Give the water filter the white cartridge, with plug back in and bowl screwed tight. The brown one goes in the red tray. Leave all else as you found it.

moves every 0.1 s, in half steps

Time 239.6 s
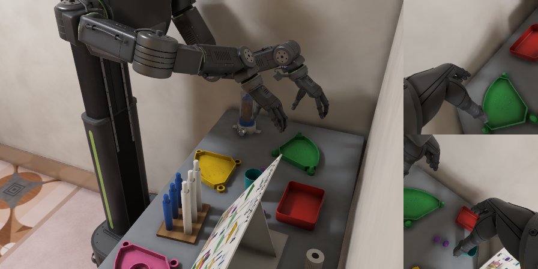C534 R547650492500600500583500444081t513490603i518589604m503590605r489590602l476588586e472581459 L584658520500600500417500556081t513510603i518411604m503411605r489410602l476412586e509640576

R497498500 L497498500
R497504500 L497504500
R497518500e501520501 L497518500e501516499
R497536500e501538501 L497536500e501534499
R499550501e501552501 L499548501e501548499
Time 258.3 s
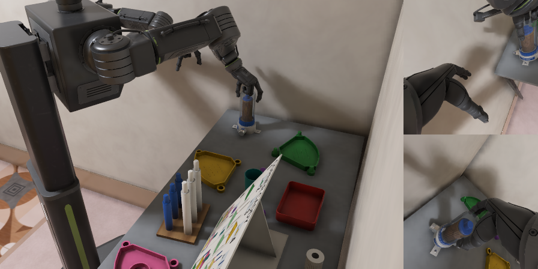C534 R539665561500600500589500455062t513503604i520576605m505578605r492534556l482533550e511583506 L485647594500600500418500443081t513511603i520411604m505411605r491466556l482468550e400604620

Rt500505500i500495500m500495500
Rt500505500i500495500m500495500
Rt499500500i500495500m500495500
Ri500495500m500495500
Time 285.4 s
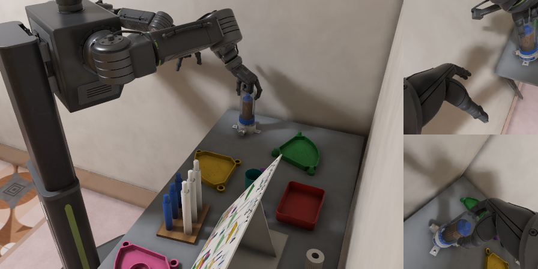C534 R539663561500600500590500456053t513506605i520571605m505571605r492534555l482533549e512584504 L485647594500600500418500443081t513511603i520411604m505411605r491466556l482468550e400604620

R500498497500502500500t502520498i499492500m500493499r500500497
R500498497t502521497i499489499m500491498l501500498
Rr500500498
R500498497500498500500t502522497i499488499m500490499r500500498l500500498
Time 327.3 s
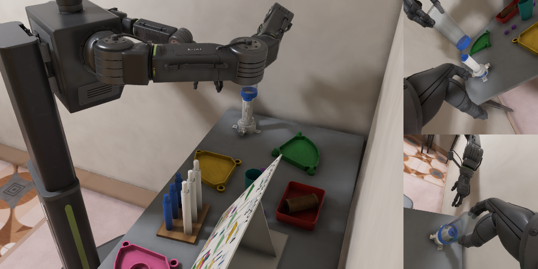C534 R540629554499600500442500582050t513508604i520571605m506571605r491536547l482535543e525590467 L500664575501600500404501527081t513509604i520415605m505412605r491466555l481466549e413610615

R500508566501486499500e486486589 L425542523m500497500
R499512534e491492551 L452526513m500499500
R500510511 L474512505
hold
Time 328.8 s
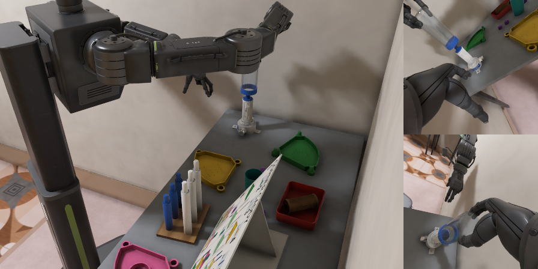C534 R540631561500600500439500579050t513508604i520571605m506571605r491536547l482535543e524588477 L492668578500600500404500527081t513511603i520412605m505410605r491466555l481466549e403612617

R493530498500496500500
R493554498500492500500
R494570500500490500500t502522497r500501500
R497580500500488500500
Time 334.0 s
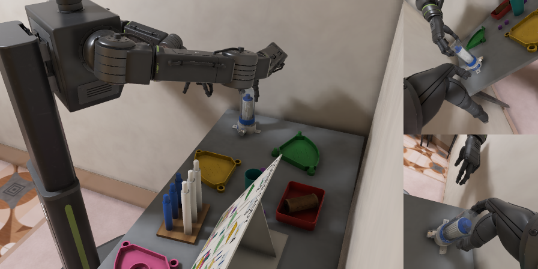C534 R540663561500600500438500578061t513502604i520576605m505576605r491534555l482532550e521601480 L492669578500600500404500527081t513511603i520412605m505410605r491466555l481466549e404611617

R492496500503450500500t500505500i499498500m500498500
Rt500509500i499496500m500497500r500500499l501501499
Rt501514499i499495500m500495499r500500497l501500498
Rt501518499i500492500m500492499
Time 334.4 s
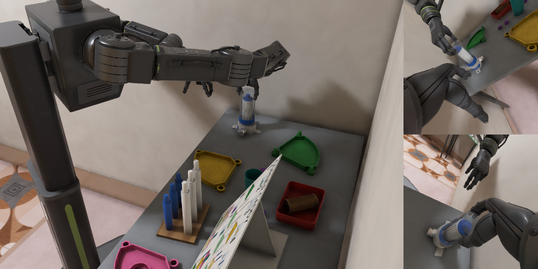C534 R539663561500600500427500568052t512509604i520573605m505573605r492534554l482533548e519602486 L492668578500600500404500527081t513511603i520412605m505410605r491466555l481466549e404611617

Rt501519498i500488500m500489499l501500498
Rt501519497i499488499m500487498r500500498l501500498
R497498497500502500500i499488499r500500498
R500500497500536500500t501520497r500500498l500500498e515488463
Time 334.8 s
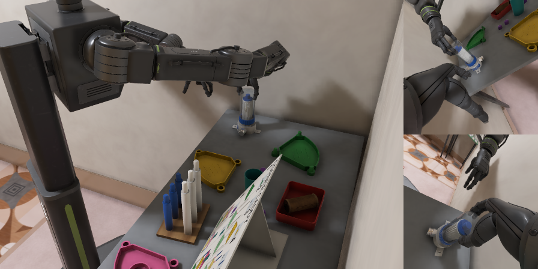C534 R539663561500600500428500569050t512509604i520571605m505572605r492534551l483533546e519602486 L492668578500600500404500527081t513511603i520412605m505410605r491466555l481466549e404611617

R501500496499580499500m500489498r500500498l500500498
R501498496499614499500
R499498496500630500500r500500498l500501498e527434424
R497498497504622501500e516404465
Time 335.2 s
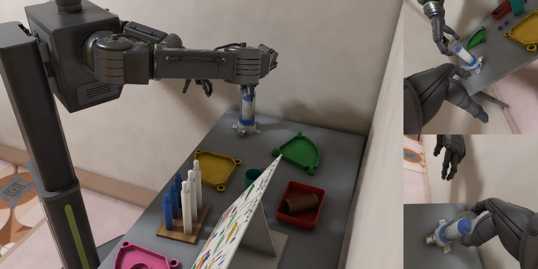C534 R539663561501600498481503598050t514509605i521572605m505572605r492534549l482533544e524596474 L492668578500600500404500527081t513511603i520412605m505410605r491466555l481466549e404611617

R497498497506604500500
R497500497504588501500r500501499l500501499e497412525
R496500496501582501500e497464511
R496500496500598503500e500522500 Le500506500
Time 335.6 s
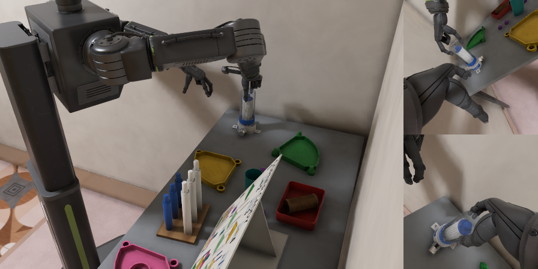C534 R539664561500600499533501594050t512509605i520572605m505572605r492534548l482534543e524581475 L492669578500600500404500527081t513511603i520412605m505410605r491466555l481466549e404611617

R500500497501620501500
R501498496503636497500r500501499l500501500
R501498496501640496500e483532566
R500500497500642497500e471514597
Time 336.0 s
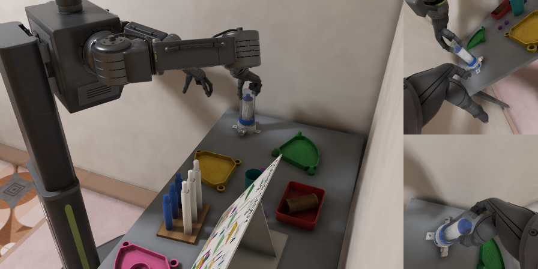C534 R539663561499600500589501546050t514509605i521571605m505572605r492535547l482535543e524588478 L492668578500600500404500527081t513511603i520412605m505410605r491466555l481466549e403612617

R500500497500640500500e460488619
R499502496499640499500e442470633 Le504502499
R499500496499632499500t499515499i499493500m500493500r500501500e434470627 Le504504499
R497498497499596499500t500504500i500498500m500498500r500501500
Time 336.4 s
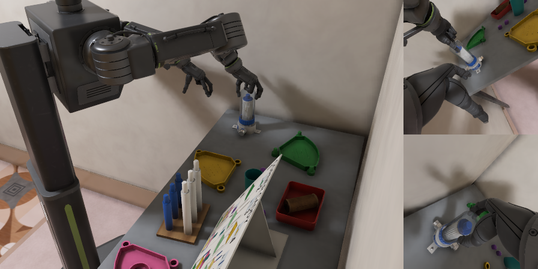C534 R539664561500600500595500470051t514508605i521571605m505571605r492536547l482535543e516584498 L492669578500600500404500527081t513511603i520412605m505410605r491466555l481466549e404611617

R497498497500558497500t500499500i500501500m500501500r500499500
Ri500502500m500502500r500499500
R497498494500498500500t501499500i500502500m500502500e496496507
R499498496500452500500t500498500i500503500m500503500e513478482
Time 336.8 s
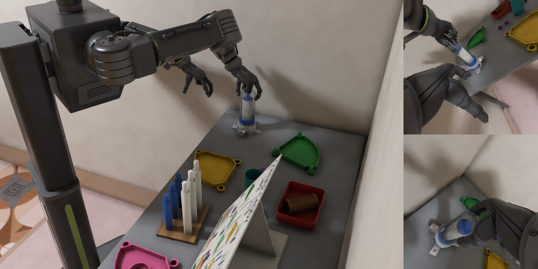C534 R539664561500600500590500457055t514505605i521573605m505573605r492535547l482535543e512584504 L492669578500600500404500527081t513511603i520412605m505410605r491466555l481466549e404612617

R499498499500408500500t500494500i500506500m500506500r500500501l500500501 L499498499
R500500497500378500500t499494500i499505500r500499503l500498502e548480412
R499498496501364501500m500503500l501498505e554500392
R499498496501360501500r500499506l500499503
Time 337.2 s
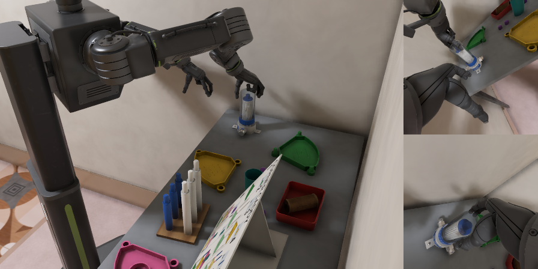C534 R539664561500600499597500523066t513500605i520578605m506578605r492534550l482533546e518580493 L492668578500600500404500527081t513511603i520412605m505410605r491466555l481466549e403611617

R497498497501360501500t499500500l500500502e540518392
R497498497501360501500l500500501e529516406
R497498497503364500500l500500501
R497496497504380499500r500500501l500500501e508494462
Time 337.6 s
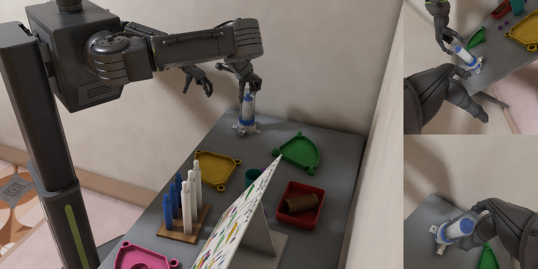C534 R538664560499600497552503586066t512500605i520578605m506578605r492534554l482534548e524582477 L492669578500600500404500527081t513511603i520412605m505410605r491466555l481466549e403612617

R503494500506398497500l500500501
R503494503504414499500l501499502e506548475 Le504500499
R504494501504412499500
R501496499503404500500
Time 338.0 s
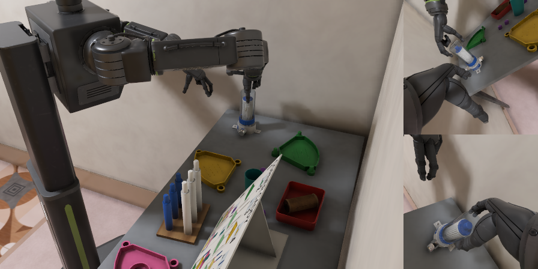C534 R539664561501600498502502600066t512500605i520578605m506578605r492534555l482533549e525586473 L492668578500600500404500527081t513511603i520412605m505410605r491466555l481466549e403612617

R500498494501392501500l500500501
R497498497503378503500
R496498499503376503500t500503500i500496500m500496500
R493498501504406501500t500508500i500491500m500491500
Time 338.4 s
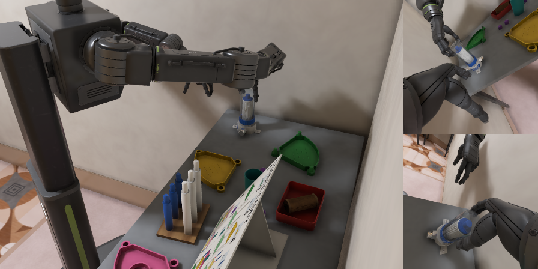C534 R540664561500600499440501580063t512501605i520577605m506577605r492534555l482533550e522600479 L492668578500600500404500527081t513511603i520412605m505410605r491466555l481466549e403612617

R492498500504442501500t500511500i500489500m500489500
Rt500501500i500499500m500499500
Rt500505500i500499500m500500499r500500499l500500499
Rt501513500i500496500m500497499r500500498l500500498
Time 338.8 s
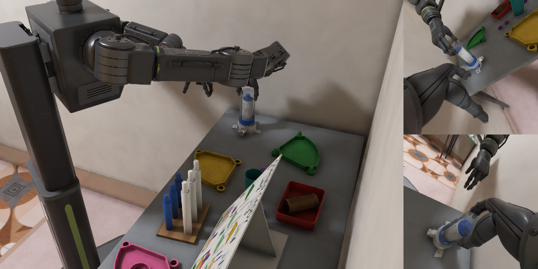C534 R539664561499600501427499568054t512506605i520572605m505573605r492534555l482533550e519602486 L492668578500600500404500527081t513511603i520412605m505410605r491466555l481466549e403611617

Rt501521498i499489500m500490499l501500498
Rt501518498m500489499r500500497l501500498
Rt501518497i499488499m500488498l501500498
R500500497499528499500i499489499r500500498l500500498e512490478
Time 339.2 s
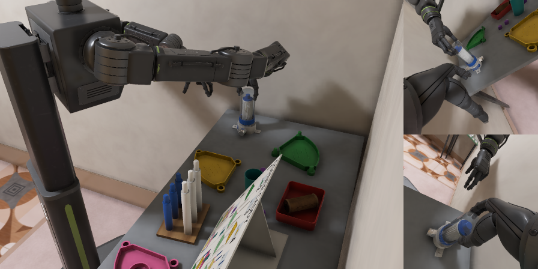C534 R539664561500600500427500568050t513508605i520570606m505571605r492534552l483533547e519602486 L492668578500600500404500527081t513511603i520412605m505410605r491466555l481466549e403612617

R500500497499572499500t501519497r500500498l500500498
R501498496499610499500m499490499r499500498l500500498
R500498497501628499500e528436417
R500498497503624500500r500500498l500500498e519408462
